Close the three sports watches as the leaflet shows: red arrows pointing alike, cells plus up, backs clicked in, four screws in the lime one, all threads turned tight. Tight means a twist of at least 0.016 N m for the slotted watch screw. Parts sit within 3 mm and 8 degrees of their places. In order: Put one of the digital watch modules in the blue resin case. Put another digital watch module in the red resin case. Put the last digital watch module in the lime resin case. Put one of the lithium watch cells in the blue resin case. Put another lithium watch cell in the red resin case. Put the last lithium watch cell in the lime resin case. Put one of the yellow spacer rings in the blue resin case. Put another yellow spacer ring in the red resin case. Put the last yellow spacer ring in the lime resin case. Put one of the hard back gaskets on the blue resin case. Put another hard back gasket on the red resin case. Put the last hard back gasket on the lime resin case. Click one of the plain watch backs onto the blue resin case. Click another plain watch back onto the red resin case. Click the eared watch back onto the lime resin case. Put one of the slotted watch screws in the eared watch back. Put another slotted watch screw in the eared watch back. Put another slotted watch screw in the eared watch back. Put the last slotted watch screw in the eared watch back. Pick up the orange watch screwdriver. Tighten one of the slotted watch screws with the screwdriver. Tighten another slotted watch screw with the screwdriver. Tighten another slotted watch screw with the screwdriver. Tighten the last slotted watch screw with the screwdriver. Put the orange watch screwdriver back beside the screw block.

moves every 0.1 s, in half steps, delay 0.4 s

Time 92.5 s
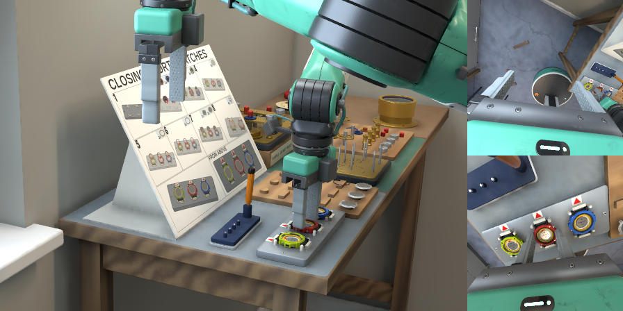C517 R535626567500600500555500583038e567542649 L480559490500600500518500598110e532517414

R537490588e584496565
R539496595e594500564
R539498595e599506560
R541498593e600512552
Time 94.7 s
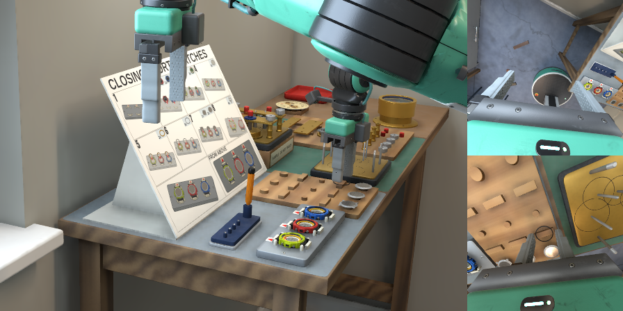C517 R560627629500600500555500583038e635550680 L480559490500600500518500598110e532517415

R500504500
R500510500
R500510500
R501506498
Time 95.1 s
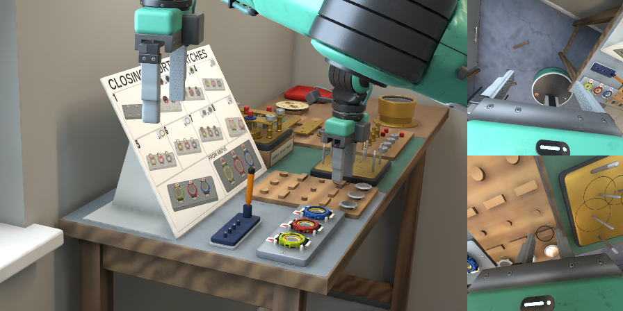C517 R560627629500600500555500583038e634550680 L480559490500600500518500598110e532517414

R501504498
hold
R503500499500500500494
hold
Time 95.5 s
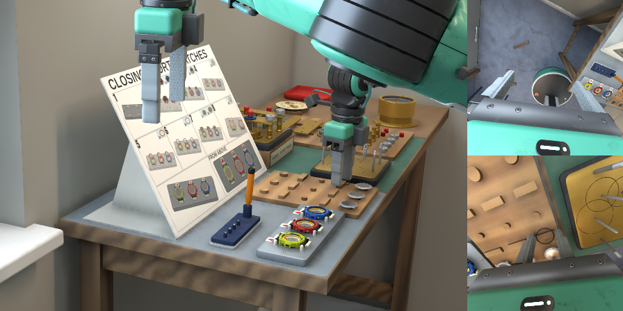C517 R559629629500600500555500583038e633550680 L480559490500600500518500598110e532517414

hold
hold
hold
hold
R498484492
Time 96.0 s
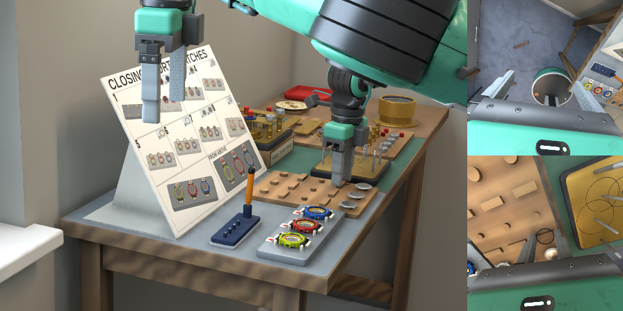C517 R560629629500600500555500583034e634550680 L480559490500600500518500598110e532517414

R494470481
R481464453
R471470425
R463482405e389466482
R461492398
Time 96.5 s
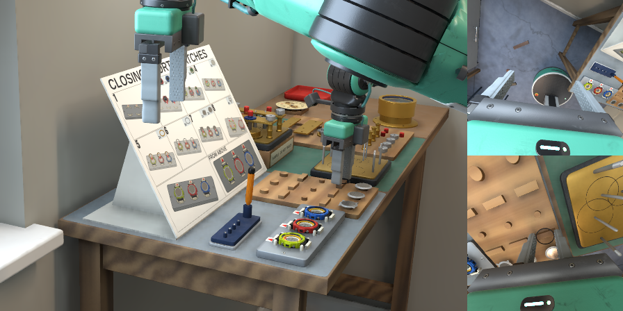C517 R559626627500600500555500583034e632549679 L480559490500600500518500598110e532517415

R459496397
R461500398
R459498397e380484445
R459498397e384484435
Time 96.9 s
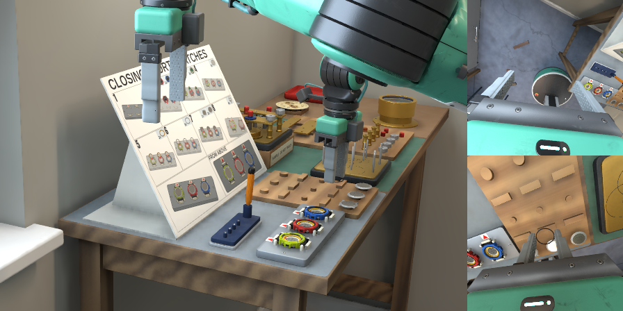C517 R551622609500600501555500583034e611543675 L479559490500600500518500598110e532517414

R459498397e394490432
R461500398e400500427
R460498400e408500422
R461498401e416500421
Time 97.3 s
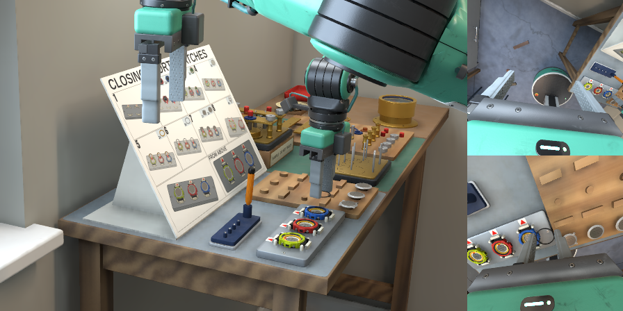C517 R542622587500600501555499583034e585540663 L480559490500600500518500598110e532517414

R466502409e428504424
R469504421
R478508444
R487510467
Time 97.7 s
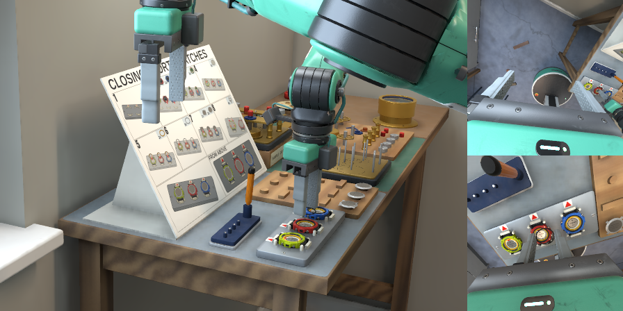C517 R533622562500600501555499583034e565539646 L479559490500600500518500598110e532517414

R494506484
hold
hold
hold
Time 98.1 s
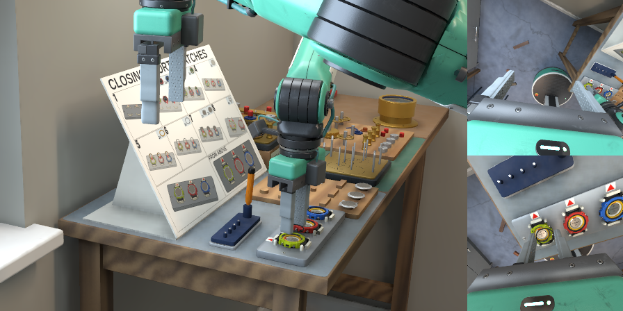C517 R528624551500600501555499583034e556541635 L479559490500600500518500598110e532517414

hold
hold
R503498502
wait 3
R503506502
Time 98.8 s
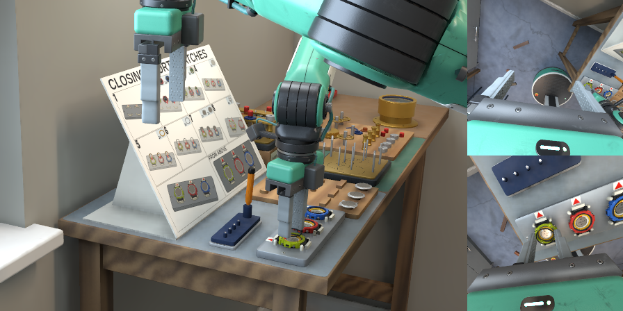C517 R528624551500600500555500583034e555541634 L479559490500600500518500598110e532517414

R503512502
R503512502
R503508499
hold
hold
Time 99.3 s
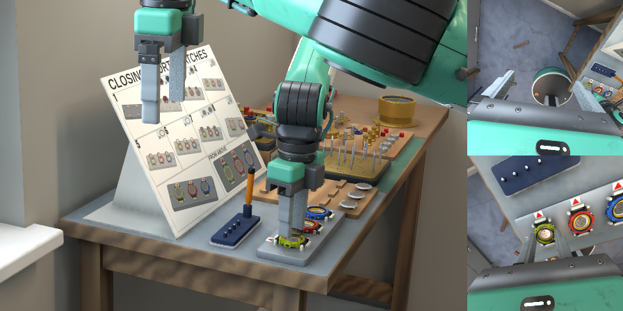C517 R528625551500600500555500583034e555542634 L479559490500600500518500598110e532517414

hold
R502502501500500500504
hold
hold
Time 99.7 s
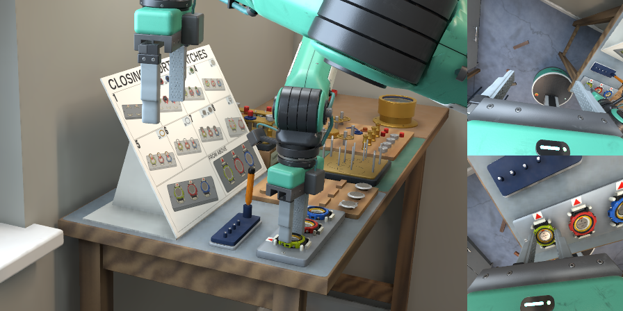C517 R528626551500600500555500583034e555542634 L480559490500600500518500598110e532517414

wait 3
R508488510500498500500
R516478523
R531476547500496500500
R545482569500494500504
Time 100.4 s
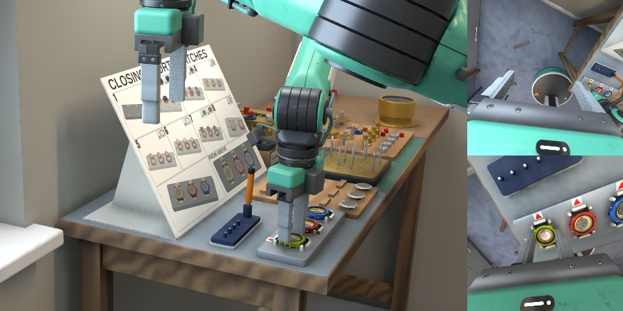C517 R528626551500600500555500583038e555542634 L480559490500600500518500598110e532517414

R555490586500494500500e569492576
R558496593500492500500e579490576
R557498590500492500500
R557498590500492500500
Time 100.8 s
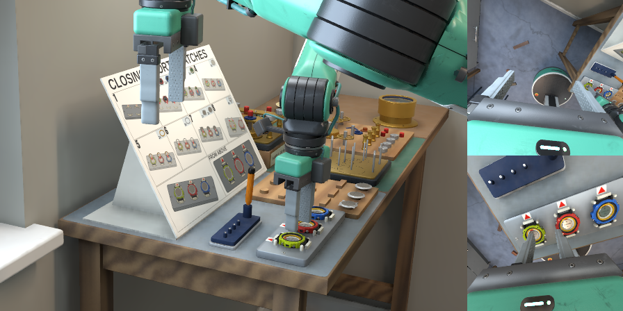C517 R535622563500600500552500585042e563540644 L479559490500600500518500598110e532517414

R557498590501492498500
R559498591501492498500
R557498590502494501500
R556500589502494501500e620514548
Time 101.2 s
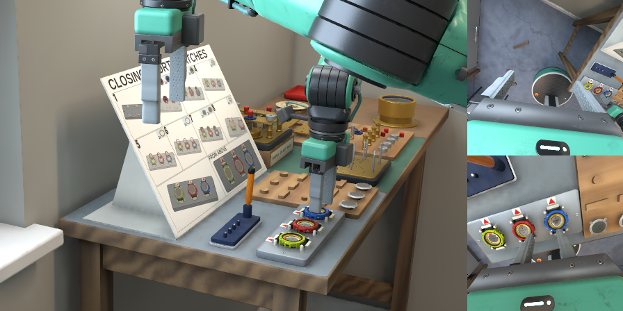C517 R547622583499600500547500588042e582540661 L479559490500600500518500598110e532517414

R552504579501494498500e611512537
R546510568501494498500
R529516546
R516520526501498498500
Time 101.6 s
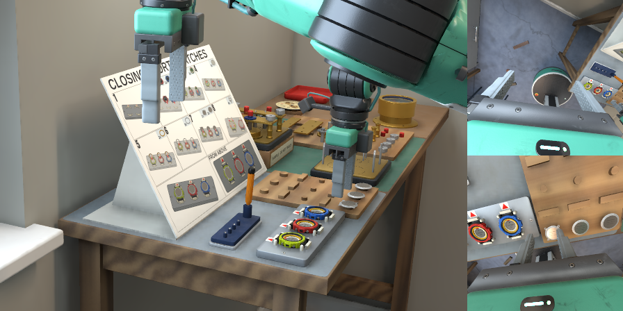C517 R559622602499600500542501591042e608543674 L480559490500600500518500598110e532517414

R506514509
hold
R501498498502500501500
hold
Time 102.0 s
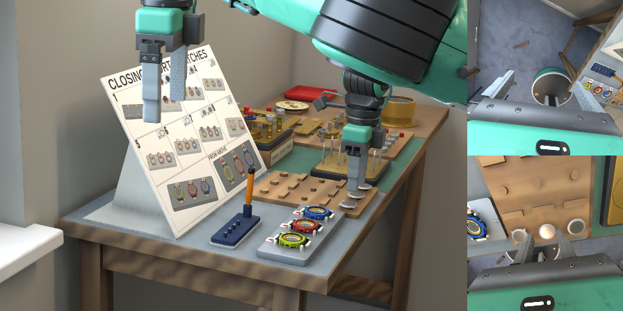C517 R564626611500600500540500592042e623547678 L480559490500600500518500598110e532517414

hold
hold
hold
hold
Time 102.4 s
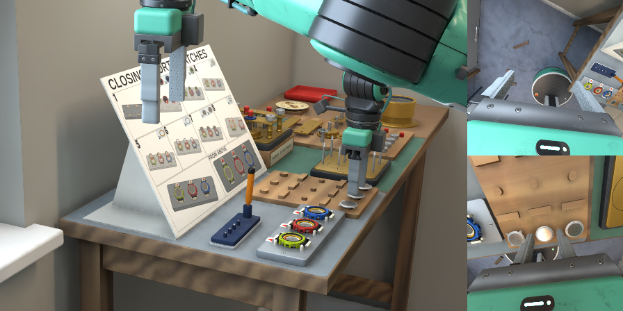C517 R564626611500600501540500592042e623547678 L480559490500600500518500598110e532517414

R502498497
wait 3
R501506498
R501512498
R501512498
R501506498
R501502498
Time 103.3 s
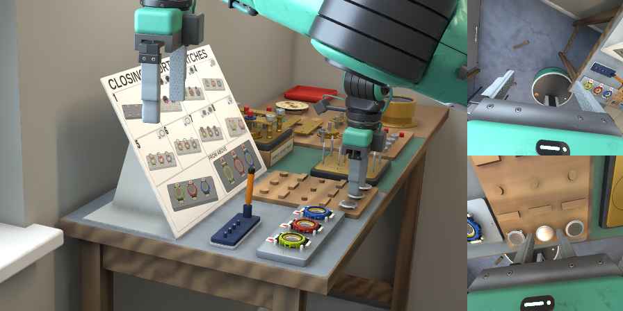C517 R564627611500600501540500592042e623547678 L480559490500600500518500598110e532517414

hold
hold
R501498498500500500490
hold
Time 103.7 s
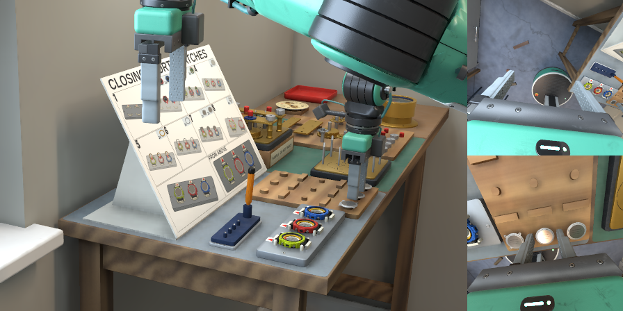C517 R564629611500600501540500592042e622548678 L480559490500600500518500598110e532517414

hold
hold
hold
hold
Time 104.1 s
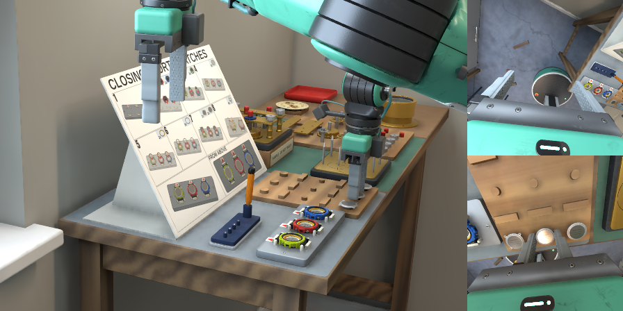C517 R564629611500600501540500592034e622548678 L480559490500600500518500598110e532517414

R498480496
R492464487
R473464462
R452474438e400468476
R438486421e373468459
R432494415e371478451
R439498419e387486449
